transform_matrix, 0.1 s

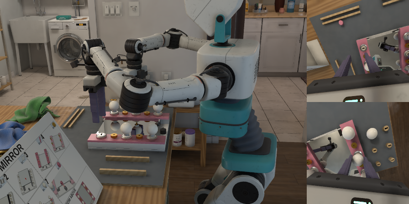R 436 34 105, 0 0 -100, -24 -97 0, 43. L 460 320 155, 0 0 -100, 13 -99 0, 54. Base. Camera -158 1362 651, 34 -87 -35, -94 -35 -2
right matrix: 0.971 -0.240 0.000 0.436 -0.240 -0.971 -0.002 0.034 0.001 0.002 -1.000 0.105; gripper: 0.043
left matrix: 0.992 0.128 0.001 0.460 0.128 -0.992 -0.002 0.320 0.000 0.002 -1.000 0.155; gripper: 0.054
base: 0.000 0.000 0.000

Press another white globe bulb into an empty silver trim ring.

right matrix: 0.971 -0.240 0.000 0.438 -0.240 -0.971 -0.001 0.033 0.001 0.001 -1.000 0.105; gripper: 0.035
left matrix: 0.992 0.128 0.002 0.460 0.128 -0.992 -0.003 0.320 0.001 0.003 -1.000 0.155
